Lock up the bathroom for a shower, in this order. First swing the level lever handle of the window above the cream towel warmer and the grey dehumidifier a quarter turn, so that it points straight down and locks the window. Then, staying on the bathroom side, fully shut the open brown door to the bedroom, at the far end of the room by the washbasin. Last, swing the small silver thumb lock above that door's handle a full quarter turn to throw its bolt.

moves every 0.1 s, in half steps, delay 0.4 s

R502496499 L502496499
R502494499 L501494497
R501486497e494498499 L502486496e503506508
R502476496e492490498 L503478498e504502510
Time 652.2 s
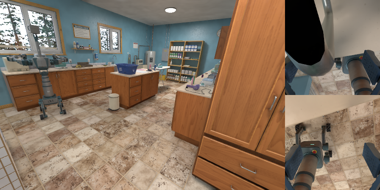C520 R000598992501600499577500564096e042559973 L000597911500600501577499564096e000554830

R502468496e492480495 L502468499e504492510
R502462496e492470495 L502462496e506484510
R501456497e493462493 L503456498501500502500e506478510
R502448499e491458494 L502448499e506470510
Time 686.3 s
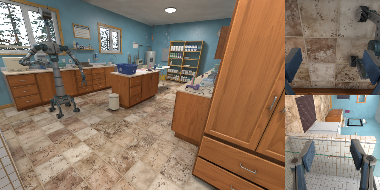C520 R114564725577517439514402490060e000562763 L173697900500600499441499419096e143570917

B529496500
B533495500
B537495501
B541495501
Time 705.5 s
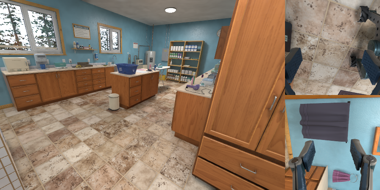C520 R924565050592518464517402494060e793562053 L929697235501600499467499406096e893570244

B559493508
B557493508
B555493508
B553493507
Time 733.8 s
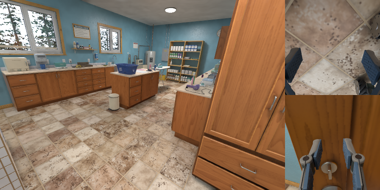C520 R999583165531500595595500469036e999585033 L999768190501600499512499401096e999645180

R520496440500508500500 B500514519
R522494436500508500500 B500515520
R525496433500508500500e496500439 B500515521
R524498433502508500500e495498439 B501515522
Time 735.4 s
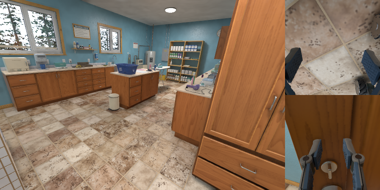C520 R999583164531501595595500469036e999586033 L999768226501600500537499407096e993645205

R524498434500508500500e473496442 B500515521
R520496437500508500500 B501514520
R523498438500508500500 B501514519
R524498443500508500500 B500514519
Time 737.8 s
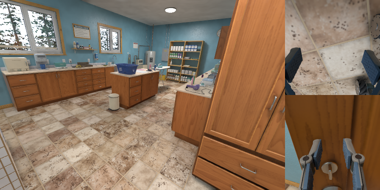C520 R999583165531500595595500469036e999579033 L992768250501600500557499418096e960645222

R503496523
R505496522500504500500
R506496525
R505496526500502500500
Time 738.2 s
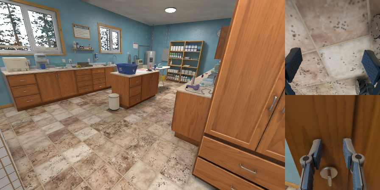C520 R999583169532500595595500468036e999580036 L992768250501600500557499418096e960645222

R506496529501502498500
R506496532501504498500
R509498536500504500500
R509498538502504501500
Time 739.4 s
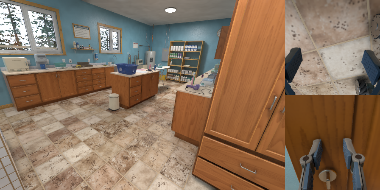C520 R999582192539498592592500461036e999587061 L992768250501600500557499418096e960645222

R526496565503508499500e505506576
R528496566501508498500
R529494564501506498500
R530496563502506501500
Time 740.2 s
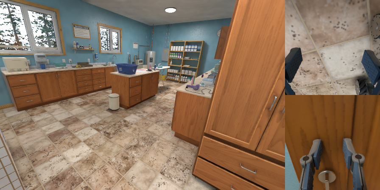C520 R999582221548496588588499452036e999590092 L991768250501600500557499418096e960645222

R526496542502506501500
R524496538500504500500
R524496533501504498500
R522496530501504498500
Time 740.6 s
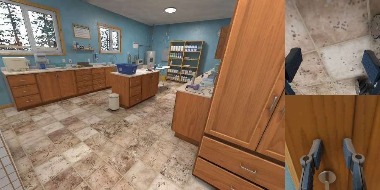C520 R999583235552495585585500448036e999590107 L992768250501600500557499418096e960645222

R519496526500504500500
R517494522502504501500
R516496517
R514498516500502500500
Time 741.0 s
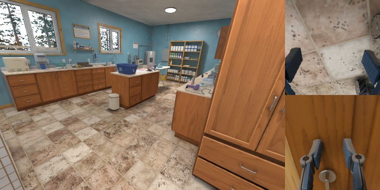C520 R999583244555494584584500445036e999590118 L991768250501600500557499418096e960645222

hold
R500496500
hold
hold
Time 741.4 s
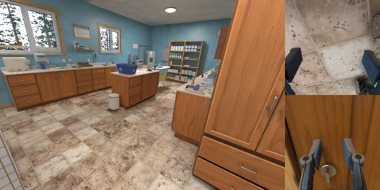C520 R999583250557494582582500443036e999589127 L991768250501600500557499418096e960645222

hold
Re490514508
Re483530513
Re478538517
Re475538518
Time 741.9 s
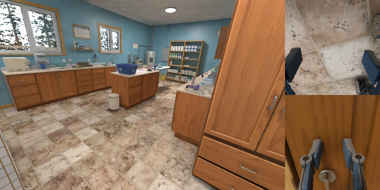C520 R999583251557494582582500443036e999589129 L991768250501600500557499418096e960645222

R498496496e474534519
Re473530521
Re472528523
Re471526524
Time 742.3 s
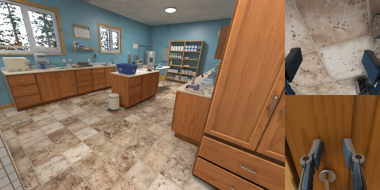C520 R999583251557495582582500443036e999594130 L992768250501600500557499418096e960645222

R501496498
R503496502e483502520
R504494505e487494520
R506498506e492488516
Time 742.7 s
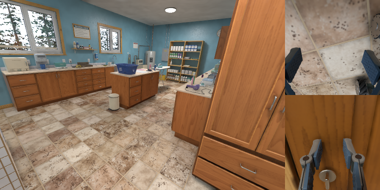C520 R999582251557495582582500443036e999601133 L991768250501600500557499418096e960645222

R507496504
R507496504
R506496506
R506496506
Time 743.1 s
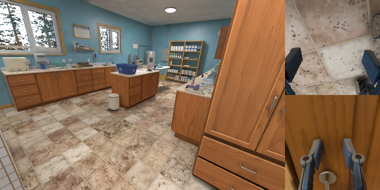C520 R999583252557494582582500443035e999602136 L991768250501600500557499418096e959645222

R506494509
R498498499
R497496498
hold
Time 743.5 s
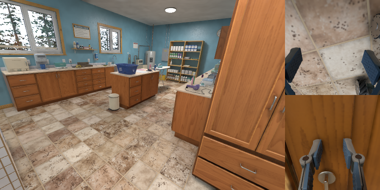C520 R999583253557494582582500443036e999600139 L991768250501600500557499418096e959645222

hold
hold
hold
R485496482
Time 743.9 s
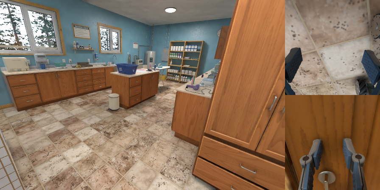C520 R999583253557495582582500443036e999600139 L991768250501600500557499418096e959645222

R469500462
R461526445499500502500
R458550442496502502500
R463568449496504502500
R470572461496504502500
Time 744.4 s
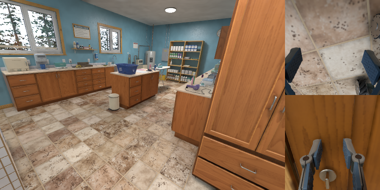C520 R999583251557495582582500443036e999602137 L991768250501600500557499418096e959645222

R478560470496502502500
R486540477498502503500
R491520488
hold
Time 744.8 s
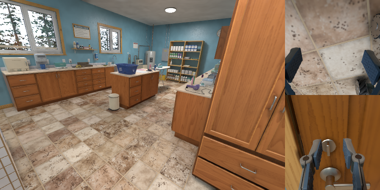C520 R999595240559498581581500441036e999617126 L991768250501600500557499418096e959645222

hold
hold
R507494516
R516492535501500498496
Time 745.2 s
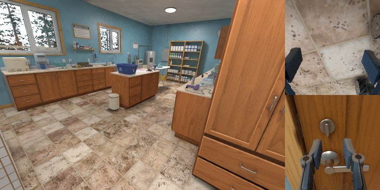C520 R999603237560500580580500440036e999625122 L991768250501600500557499418096e959645222

R520492548
R520492548
R520492540
R521494531
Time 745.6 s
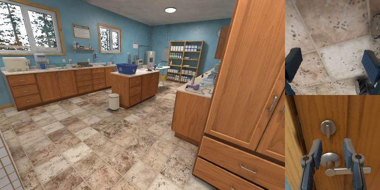C520 R999602240560500580580500440036e999624124 L991768250501600500557499418096e959645222

R522496525
R518496520
R510496511
hold
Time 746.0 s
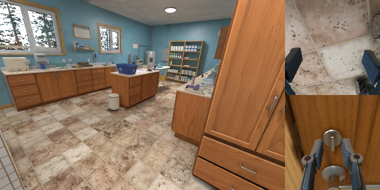C520 R999602250560499580580500440032e999616135 L992768250501600500557499418096e959645222

hold
R502496497500500500468
hold
hold
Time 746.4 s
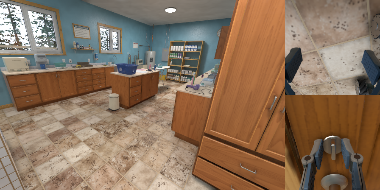C520 R999602254560500580580500440032e999610141 L991768250501600500557499418096e959645222

hold
hold
hold
hold
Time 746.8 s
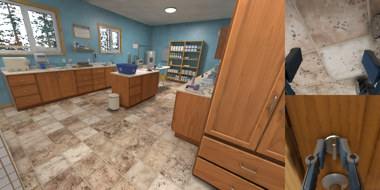C520 R999602255559500581581500441015e999609141 L991768250501600500557499418096e959645222

hold
R501496498493502489500
R501496498483502478500
R501496498476500467500
R501496498468500457500
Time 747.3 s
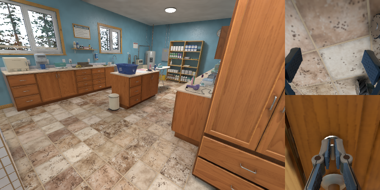C520 R999602254560500580580500440008e999609141 L991768250501600500557499418096e959645222

R501496498461500448500
R504496498457500443500e527472491
R504494498456500442500
R505494496456502442500
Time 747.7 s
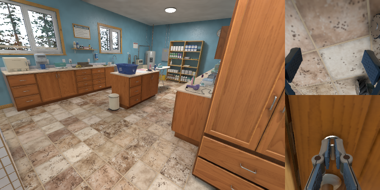C520 R999602254560500580578481441008e999609140 L991768250501600500557499418096e959645222

R505494496457502441500
R505494496457502441500
R505492496459502444500
R506492494464502452500
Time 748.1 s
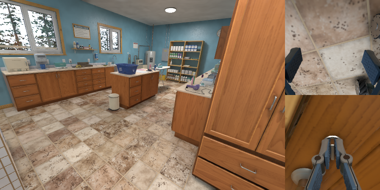C520 R999602255559500580565441452008e999605137 L991768250501600500557499418096e959645222

R506490494469502458500
R506490494475502464500
R508490495482502472500
R508490495488502481500
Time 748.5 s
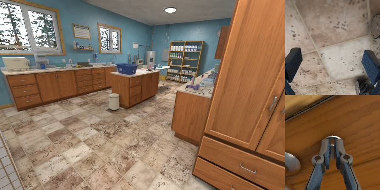C520 R999602255559500581527406481008e999600135 L991768250501600500557499418096e959645222

R508488495493502489500
hold
hold
R498496496500500500500
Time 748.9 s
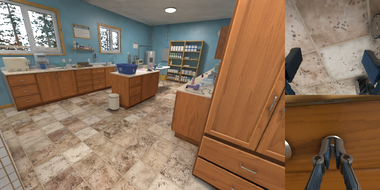C520 R999602255559501581501400500008e999597135 L991768250501600500557499418096e959645222

hold
hold
hold
R500496496499500497532
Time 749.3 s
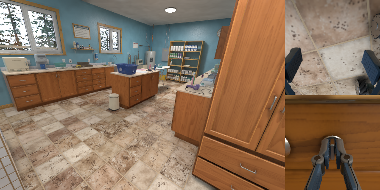C520 R999602255559501581498400503008e999596135 L991768250501600500557499418096e959645222

hold
hold
hold
hold
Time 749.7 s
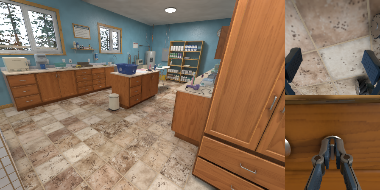C520 R999602255559501581500400502008e999596135 L992768250501600500557499418096e959645222

hold
R496494495
R490492482499502497500
R482490463499502495506
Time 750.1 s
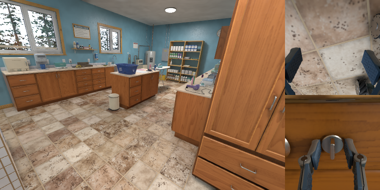C520 R999602255559501581499400502040e999596135 L991768250501600500557499418096e959645222

R469492443
R454496430500500500525
R444496423
R442496422502500501533e522518422
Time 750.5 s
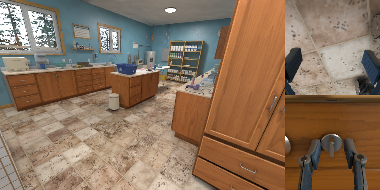C520 R999602254560501580498400503040e999597133 L991768250501600500557499418096e959645222

R444496423e518514429
R448498428501498498519
R457498443
R470498461
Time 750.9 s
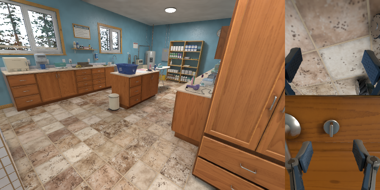C520 R999601238560501580497400503071e999601116 L991768250501600500557499418096e959645222

R483496478
hold
hold
hold
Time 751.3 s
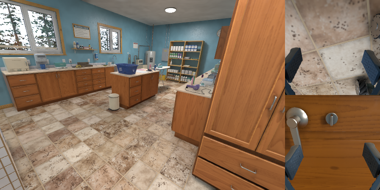C520 R999602225560500580496400503096e999604101 L991768250501600500557499418096e959645222

hold
hold
hold
hold
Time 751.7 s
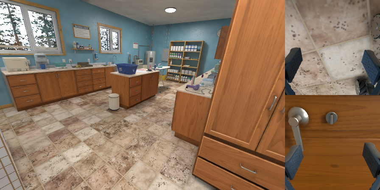C520 R999602222560500580496400503096e999605099 L991768250501600500557499418096e959645222

hold
hold
hold
hold
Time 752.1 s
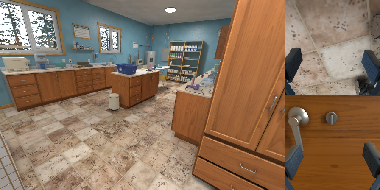C520 R999602223560500580496400503096e999605099 L991768250501600500557499418096e959645222

hold
hold
hold
hold
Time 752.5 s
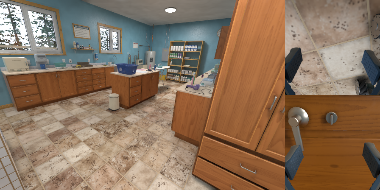C520 R999602223560500580496400503096e999605099 L991768250501600500557499418096e959645222

done
